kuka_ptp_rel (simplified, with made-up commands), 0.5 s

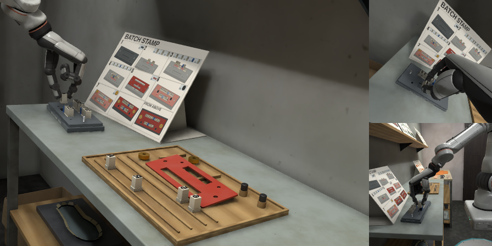R joints -33 -13 132 -50 42 54, 480 191 80, 1 -1 -100, 100 -8 1, 0, tips 30 49 177, 31 83 178, 7 58 91, -14 53 83, -30 53 77. Torso joints 365. Base. Camera 16 -1037 388, 58 76 -27, 81 -57 12

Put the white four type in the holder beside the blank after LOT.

PTP_REL {A1 0.26, A2 0.60, A3 1.06, A4 -1.13, A5 -1.48, A6 2.45}
GRIP(0.2)
